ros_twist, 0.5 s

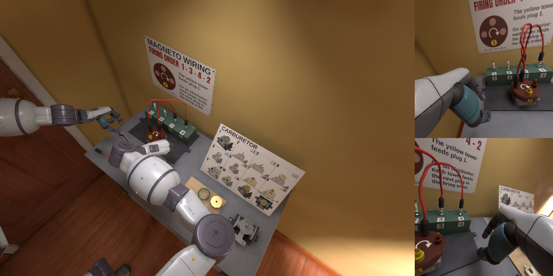R 690 198 131, 31 14 -94, 84 -51 20, 14, tips 21 34 154, 23 83 155, 9 54 93. L 608 493 132, 24 -31 -92, -88 -47 -7, 14, tips 21 -34 153, 23 -83 155, 9 -54 93. Base. Camera 454 -230 953, 45 34 -83, 68 -73 8

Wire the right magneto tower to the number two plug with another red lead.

right_twist: {linear: {x: -0.033, y: -0.105, z: -0.050}, angular: {x: -0.59, y: 0.21, z: 0.34}}
right_gripper: {position: 0.014}
right_thumb: {thumb_x: 0.000, thumb_y: 0.000, thumb_z: 0.000}
right_index: {index_x: 0.000, index_y: 0.000, index_z: 0.000}
right_middle: {middle_x: 0.000, middle_y: 0.000, middle_z: 0.000}
left_twist: {linear: {x: 0.010, y: 0.015, z: 0.007}, angular: {x: 0.65, y: 0.23, z: -0.13}}
left_gripper: {position: 0.014}
left_thumb: {thumb_x: 0.000, thumb_y: 0.000, thumb_z: 0.000}
left_index: {index_x: 0.000, index_y: 0.000, index_z: 0.000}
left_middle: {middle_x: 0.000, middle_y: 0.000, middle_z: 0.000}
cmd_vel: {linear: {x: 0.000, y: 0.000}, angular: {z: 0.000}}
